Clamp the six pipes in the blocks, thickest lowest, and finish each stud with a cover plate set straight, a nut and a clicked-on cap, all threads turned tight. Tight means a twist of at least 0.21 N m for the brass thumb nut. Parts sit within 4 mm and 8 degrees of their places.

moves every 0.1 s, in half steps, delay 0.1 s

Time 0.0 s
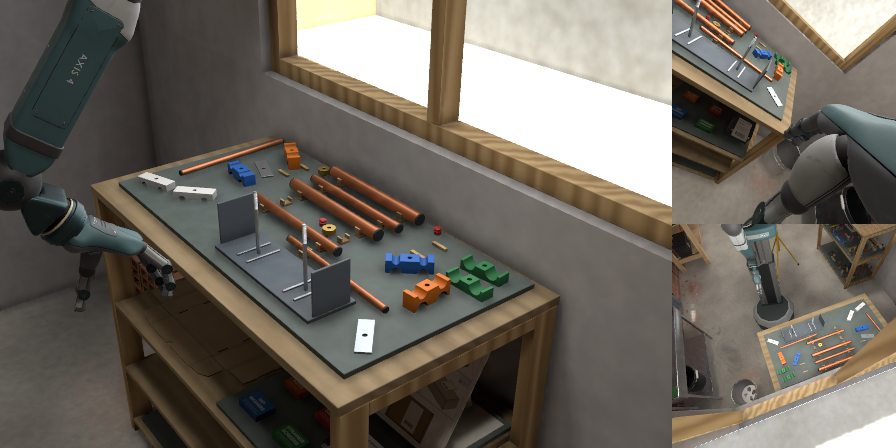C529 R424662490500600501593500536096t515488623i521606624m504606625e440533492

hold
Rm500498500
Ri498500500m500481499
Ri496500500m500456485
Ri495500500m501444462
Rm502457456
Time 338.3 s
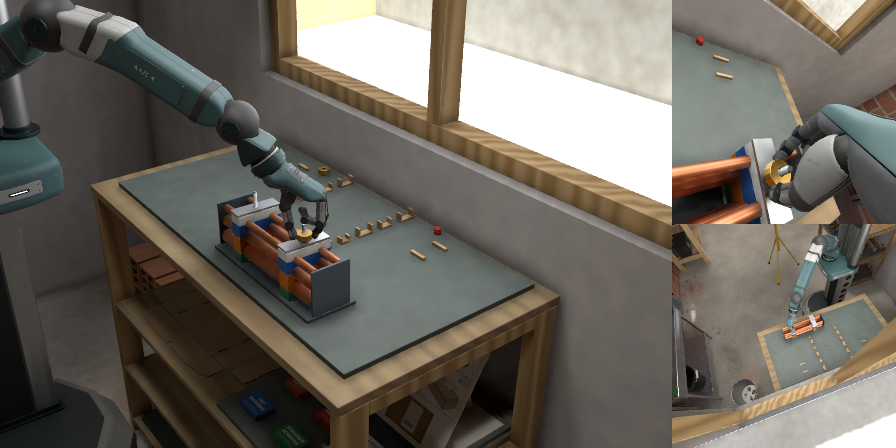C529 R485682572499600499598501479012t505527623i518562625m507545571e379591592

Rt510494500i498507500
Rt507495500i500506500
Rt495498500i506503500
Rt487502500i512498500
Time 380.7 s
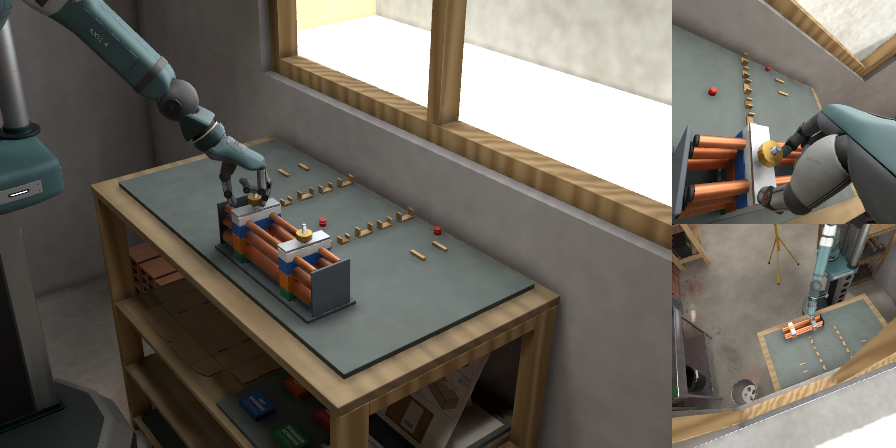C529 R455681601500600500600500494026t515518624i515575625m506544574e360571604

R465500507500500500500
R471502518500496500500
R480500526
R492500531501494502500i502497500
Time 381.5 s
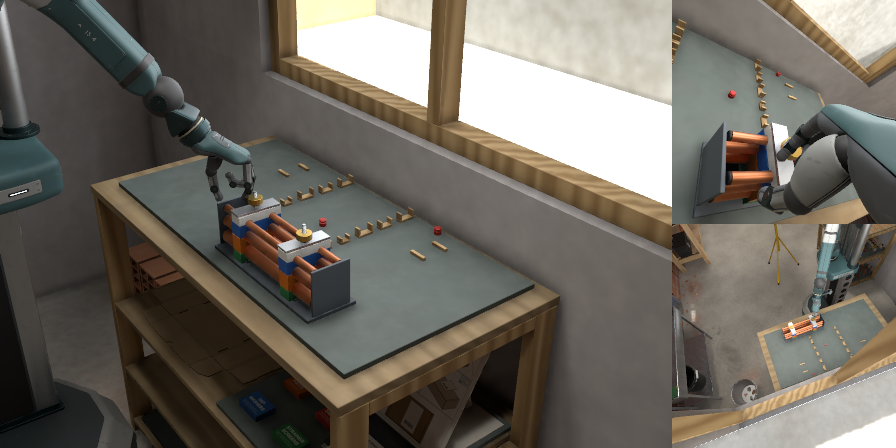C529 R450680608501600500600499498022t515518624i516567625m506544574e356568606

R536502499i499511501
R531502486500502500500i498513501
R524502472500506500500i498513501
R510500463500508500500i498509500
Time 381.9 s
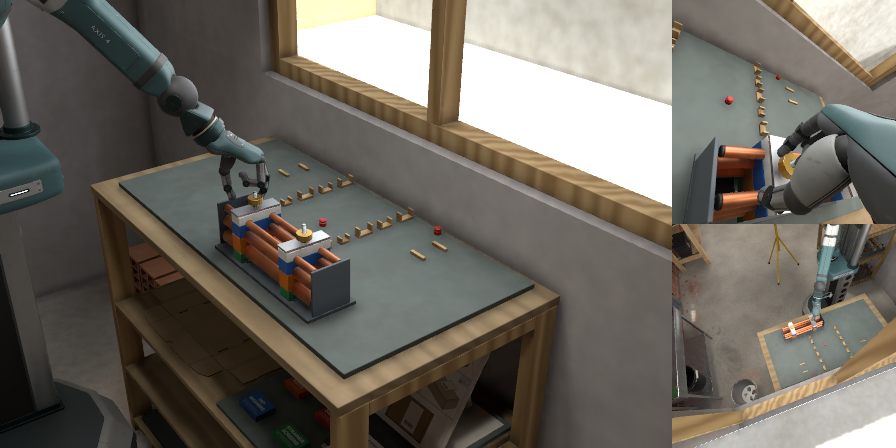C529 R456681608501600500600499498027t515518624i517577626m506544574e360570607

R495500464500506500500i498503500
R484500474500506500500i499497500
R477500483i500494500
R471500493i500494500
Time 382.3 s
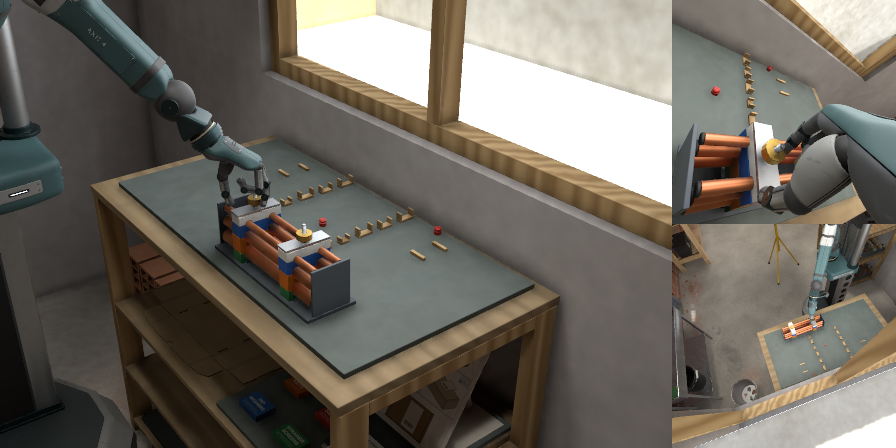C529 R454681602500600500600500494029t515518624i515581626m506544574e360570604

R470500502i501494499
R473500514500498500500i501493499
R480500526500494500500i502493499
R490500532498492501500i502495500
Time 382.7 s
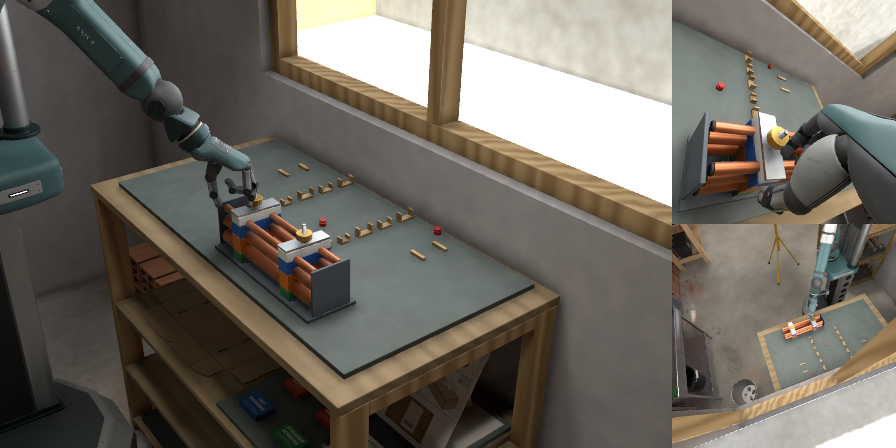C529 R449681602501600500600499494026t515518624i514576625m506544574e356568604

R505500536498492501500i502498500
R519502531500494500500i501501501
R528502524i501505501
R532502513501498502500i500508502
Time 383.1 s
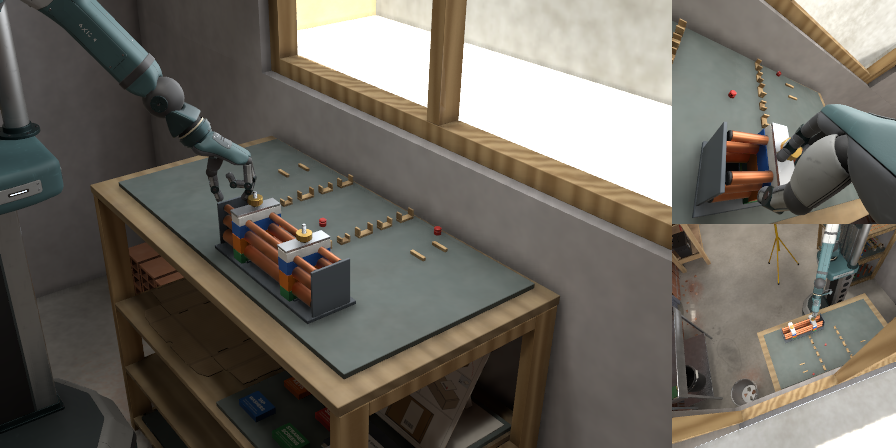C529 R450681608501600500600499498022t515518624i516566624m506544574e356568606

R534502500i499511502
R531502486500502500500i498513502
R524502472500506500500i498512501
R510500463500508500500i498509500
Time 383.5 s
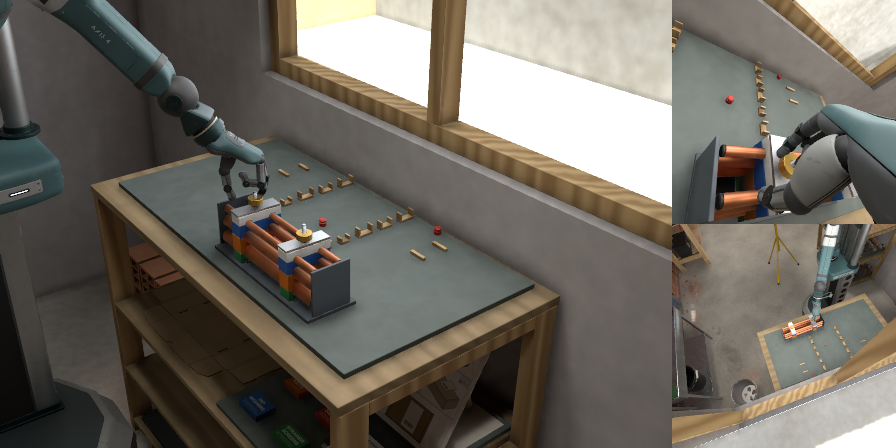C529 R456681608500600500600500498026t515518624i517576626m506544574e360570607

R497500463500506500500i498503499
R485500472499506498500i498500499
R477500483i499497499
R471500493500502500500i500495500
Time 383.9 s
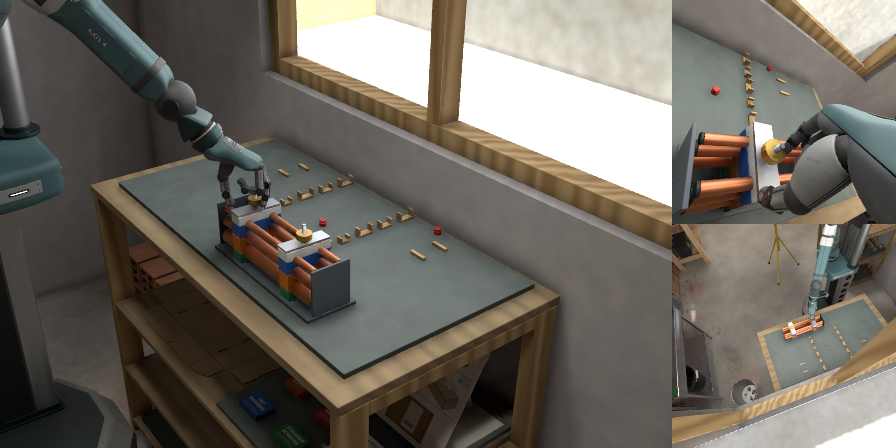C529 R455681602501600500600499494029t515518624i514581625m506544574e360570604

R470498502i501495500
R473500514500498500500i501494500
R479500525500494500500i502493500
R490500532498492501500i502494500
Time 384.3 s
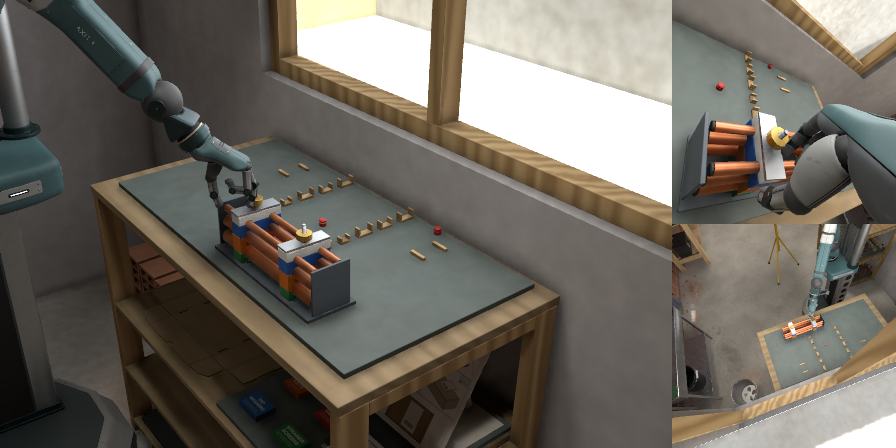C529 R449681602501600500600499494027t515518624i513577625m506544574e356568604

R503502537499492503500i502497500
R519502531501494502500
R528502524500496500500i501504501
R532502513i500508501
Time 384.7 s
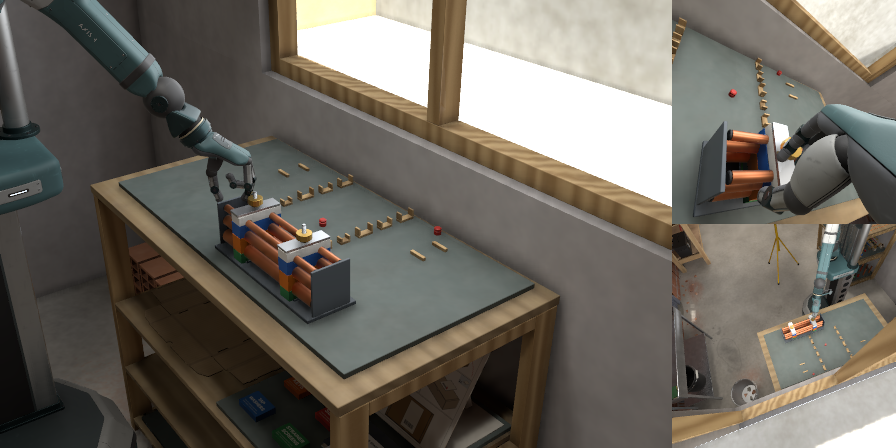C529 R450681608500600500600500498022t515518624i516566624m506544574e356568606

R534502500500500500500i500511502
R531502486500502500500i499513502
R524502472500506500500i498514502
R510500463500508500500i497511500
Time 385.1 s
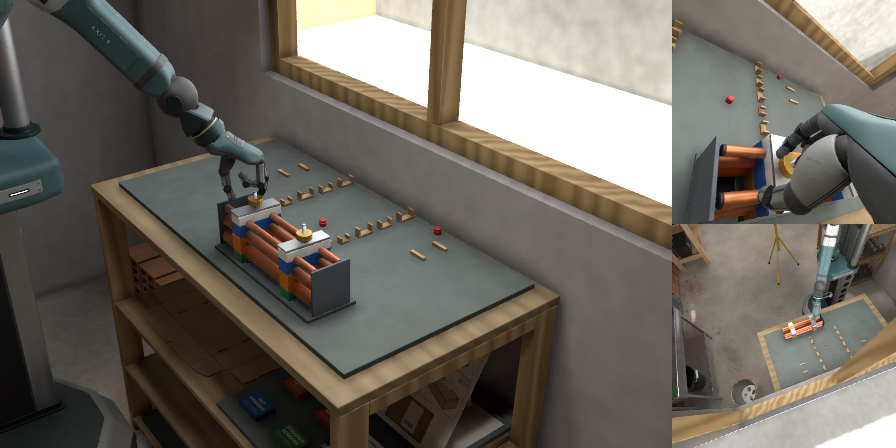C529 R456681608500600499600500499026t515518624i518575626m506544574e360570607

R497500463500508500500
R486500473i498500499
R477500483500504500500i499496500
R471500493500502500500i500494500
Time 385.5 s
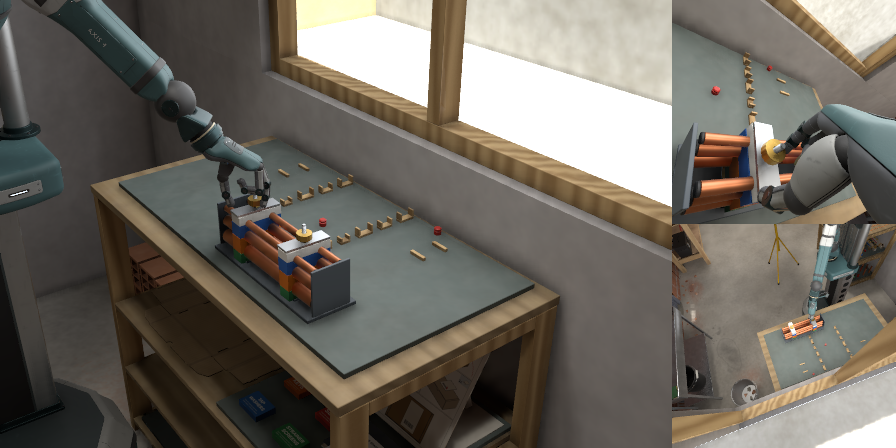C529 R454681602500600500600500494029t515518624i515581625m506544574e360570604

R470500502i501494500
R473500514500496500500i501494500
R479500525i502493500
R489500526500494500500i502493500
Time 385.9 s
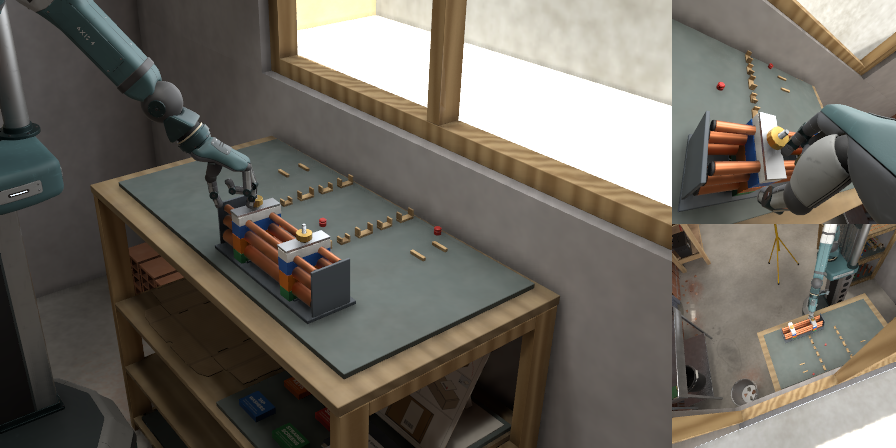C529 R449681602501600500600499494027t515518624i513577625m506544574e356568604

R497502520i502496500
Ri502500500
Ri501502500
Ri501504500
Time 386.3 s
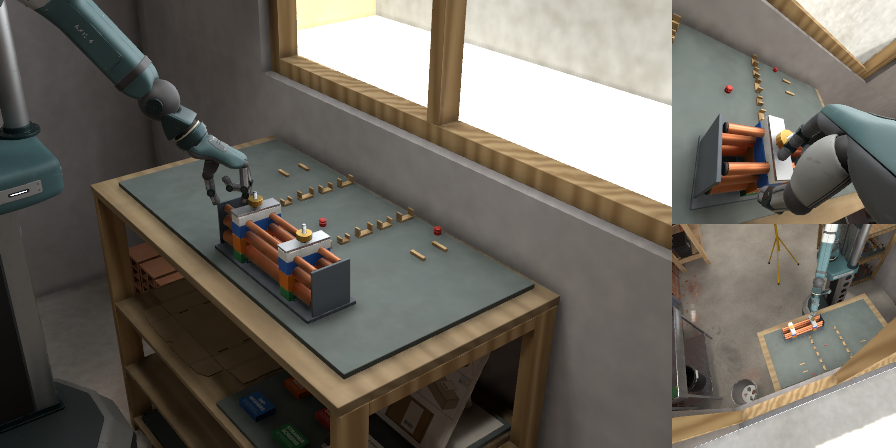C529 R448681605501600500600499496023t515518624i516570625m506544574e355567605

R505500509i500505500
R510500519501496502500i500506500
R519500524500494500500i500507501
R527500522i500509501
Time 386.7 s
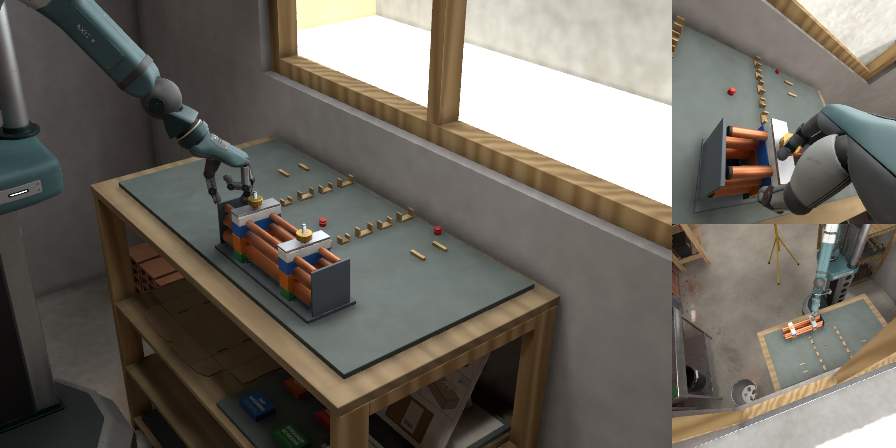C529 R448681607500600500600500497023t515518624i516569624m506544574e356568606

R532500510500498500500i499511501
R535502498i498512501
R532502483500502500500i498513501
R523500470500506500500i497511501
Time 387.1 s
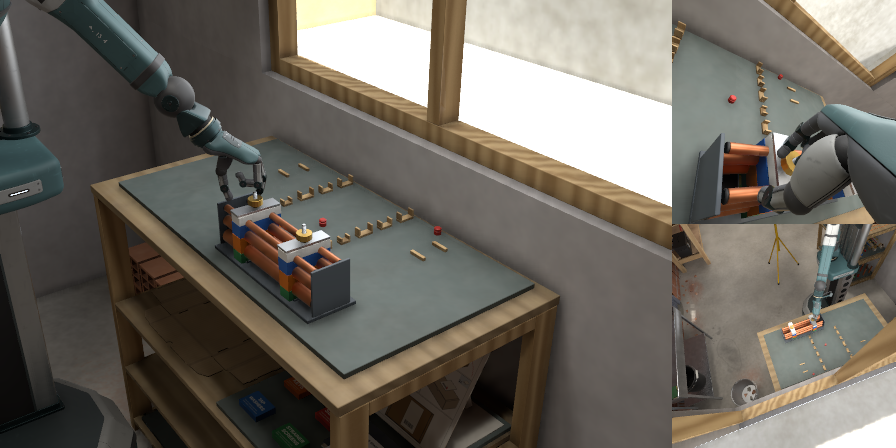C529 R454681609500600500600500499026t515518624i517575625m506544574e359570607

R509498466500506500500
R497500468500506500500i499498500
R487500475500506500500i500494500
R477500483i501493500
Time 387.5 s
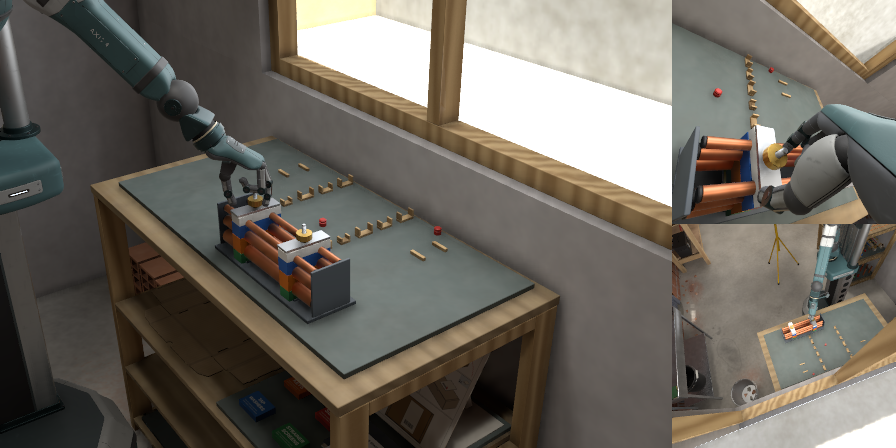C529 R456681603500600500600500495029t515518624i514581626m506544574e360571605

R471500493
R470500502i501495500
R472500515500498500500i501495499
R480500526500494500500i501494499
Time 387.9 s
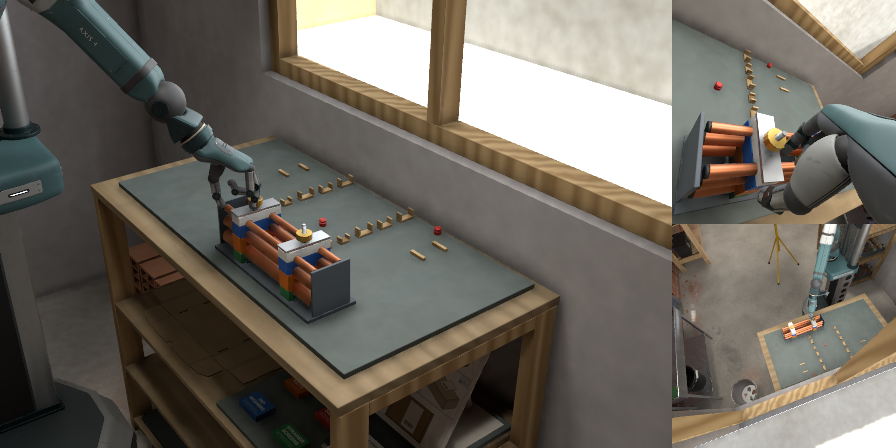C529 R450681601501600500600499493028t515518624i514578626m506544574e357569604

R490500532500492500500i502495499
R505502536500492500500
R519502531
R527502522501496502500i501505501
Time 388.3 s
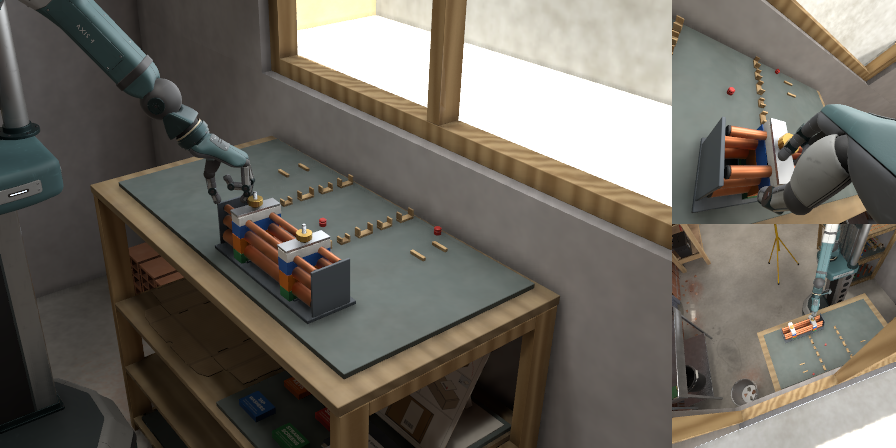C529 R449681607501600500600499497023t515518624i516568624m506544574e356568606

R525502514i500508502
R515502508500498500500i499511502
Ri498513502
R504500498i498512501
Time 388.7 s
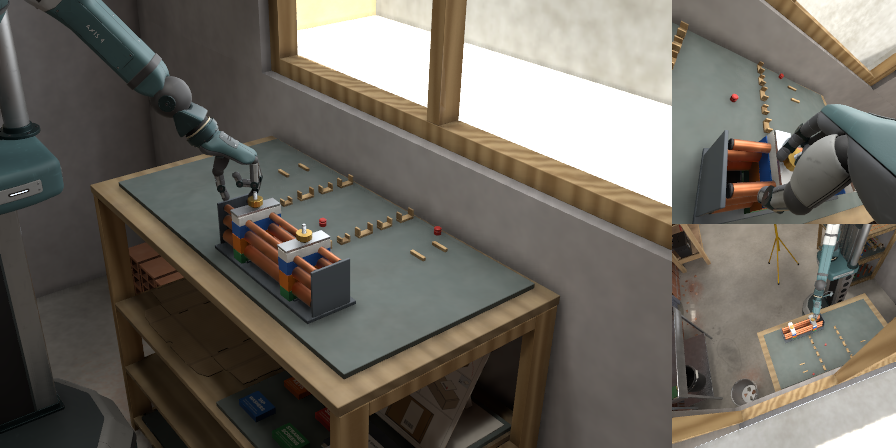C529 R452681610500600500600500499023t515518624i517570625m506544574e358569607

R503500496i498510501
hold
Ri498507500
hold
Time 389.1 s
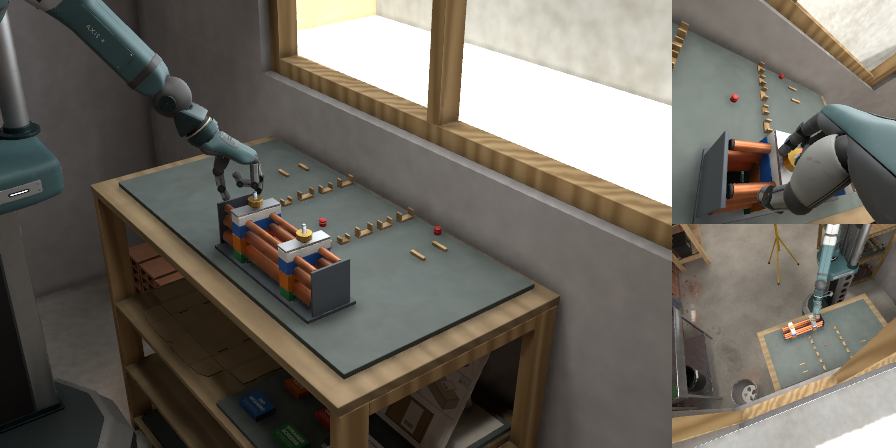C529 R452681610500600500600500499027t515518624i516577626m506544574e358569607

R504500495i497504500
R509500495i497503500
R512500493
R513500491i498502499
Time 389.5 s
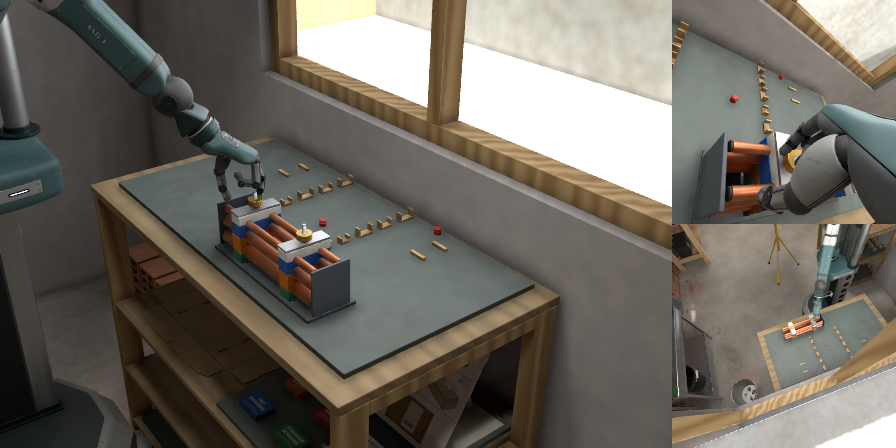C529 R453681610500600500600500499028t515518624i515578626m506544574e358569607

R512500489500502500500i498501499
R510500488i498499499
R509500486500502500500i499498500
R509500486i499497500
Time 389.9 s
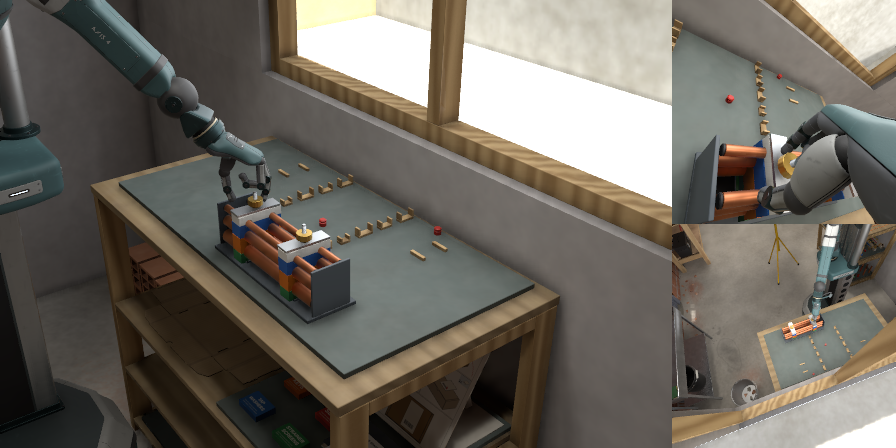C529 R455681609500600500600500499028t515518624i514580625m506544574e360571606

R506500486500504500500i500496500
R503500485i500496500
R503500485i500495500
R502500486500502500500i500494500
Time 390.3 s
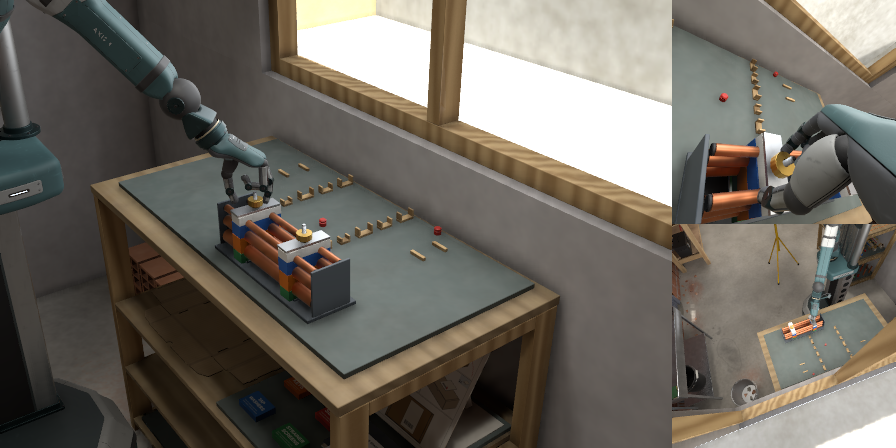C529 R457681606500600500600500497028t515518624i514579626m506544574e361571606

R499500485500504500500i501494499
R496500484i501494499
R494500485
R492500489500502500500i500494500
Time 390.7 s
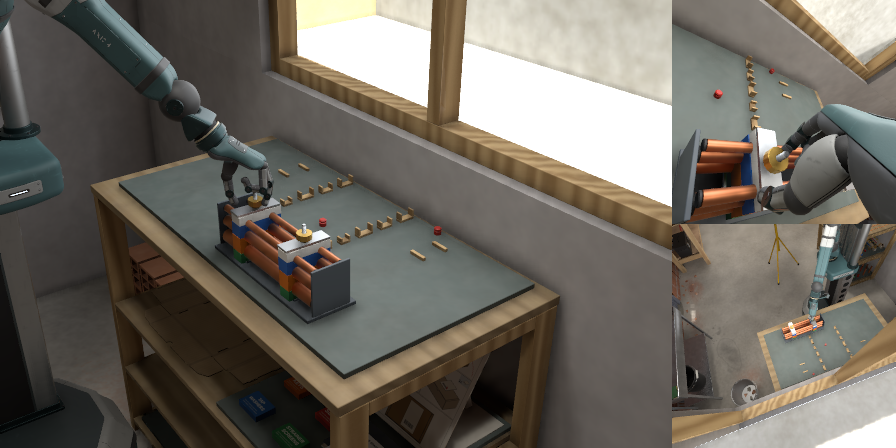C529 R457681604500600500600500496027t515518624i515577625m506544574e361571605

R490500489
R490500489500502500500i501494500
R489500492i501493499
R486500496501502502500
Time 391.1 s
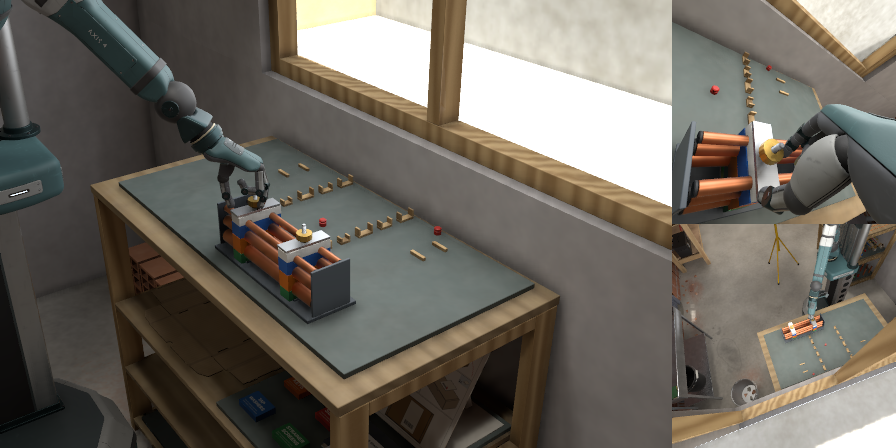C529 R455681601501600500600499494026t515518624i515575626m506544574e360571604

R487500498
R488500499
R487500500i501497500
R486500503
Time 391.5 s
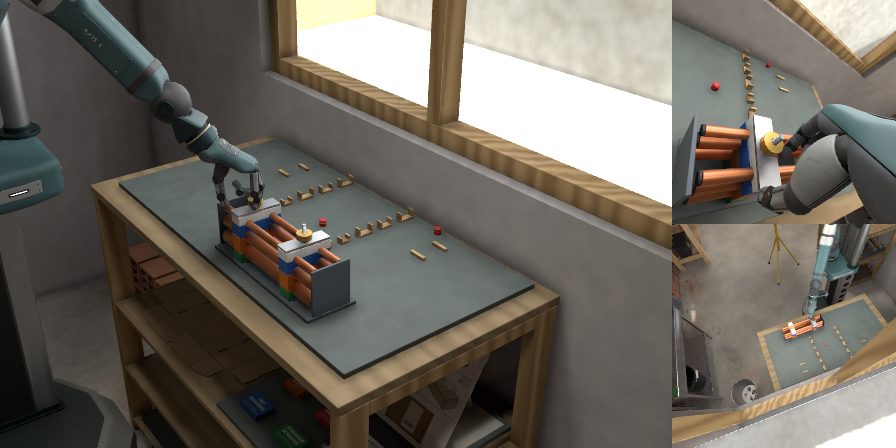C529 R453681601500600500600500493025t515518624i515573625m506544574e359570604

R488500504i501499500
R489500506i501501500
R490500507500498500500
R491500509i501501500
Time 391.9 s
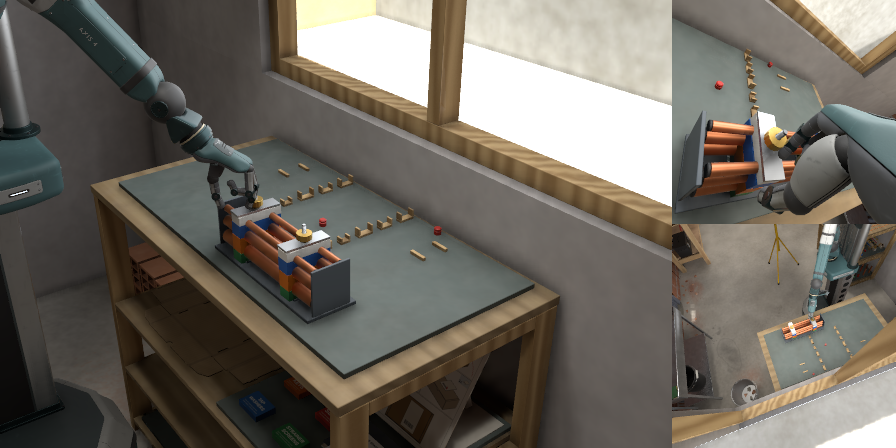C529 R450682601500600500600500493025t515518624i515573625m506544574e357569604

R492500511i501501500
R493500513500498500500
R494500514500496500500i501502500
R495502516
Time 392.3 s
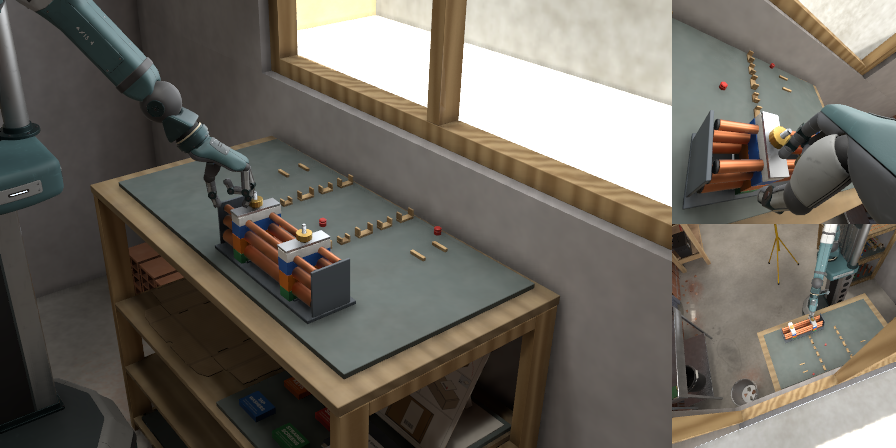C529 R448681603500600500600500494025t515518624i515573625m506544574e356568604

R499502516500496500500i500503501
R502502517i500504501
R504502516500496500500i500505501
R506502515i500506501
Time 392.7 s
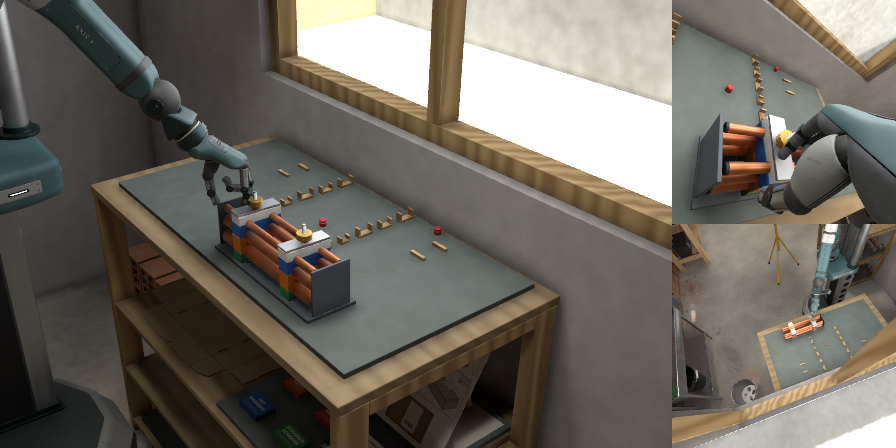C529 R448681605501600500600499496024t515518624i515571625m506544574e355568605

R509502513i500507501
R511502512500496500500i500508501
R511502512i500510501
R514502509i500511501
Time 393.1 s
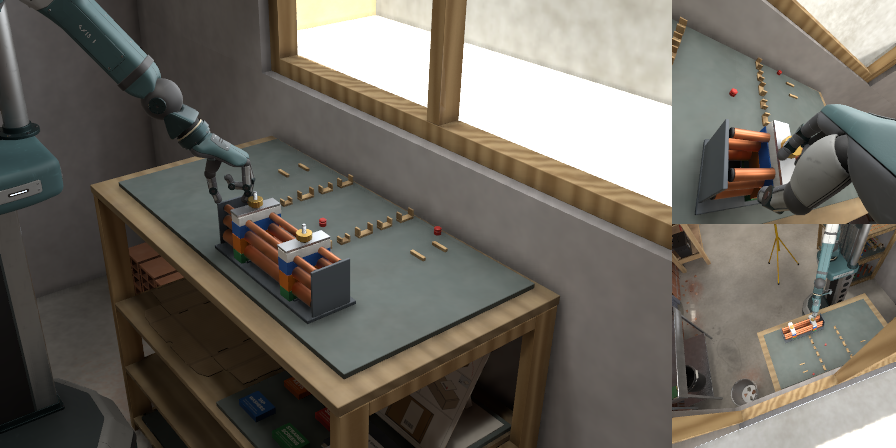C529 R448681608501600500600499498024t515518624i516570625m506544574e356568606

R515502508i499511500
R516502505i499512500
R517500502i498512500
R516500496500500500500i498512500
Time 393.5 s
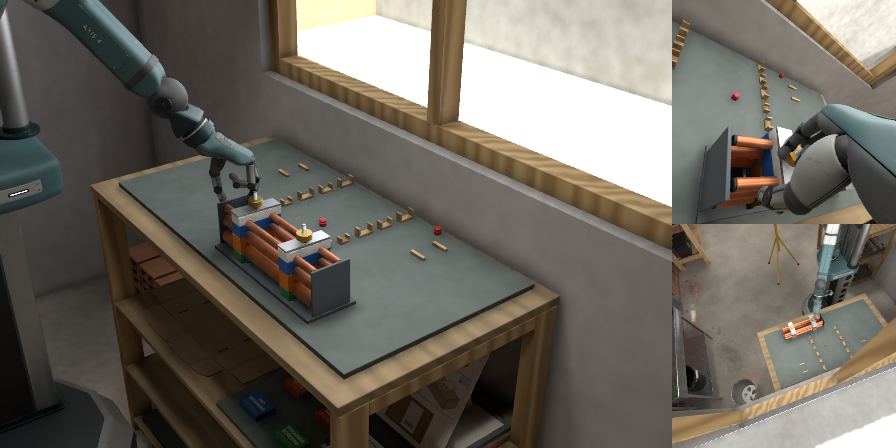C529 R451682610501600500600499499025t515518624i517574625m506544574e357569607

R515500494
R515500494i498508500
R516500492i497507500
R512500489500502500500i497503500
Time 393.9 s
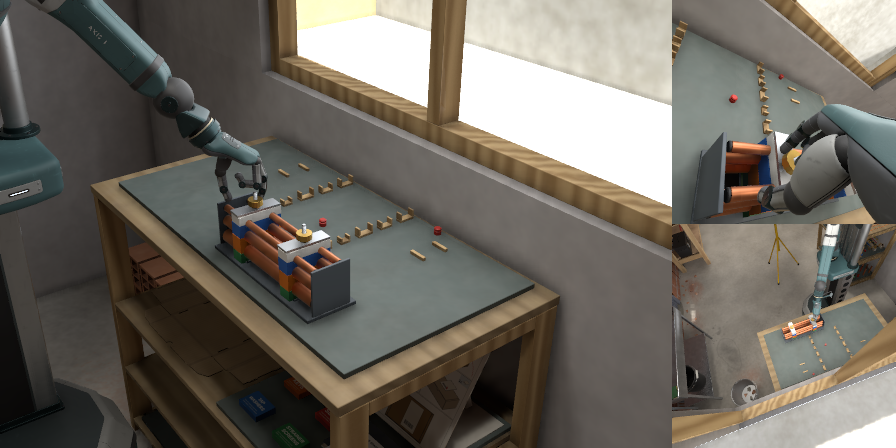C529 R454682610501600500600499499030t515518624i515583626m506544574e359570607

R510500493i499498500
R510498493i500496500
R508500489500502500500i500494500
R505500488i501494500
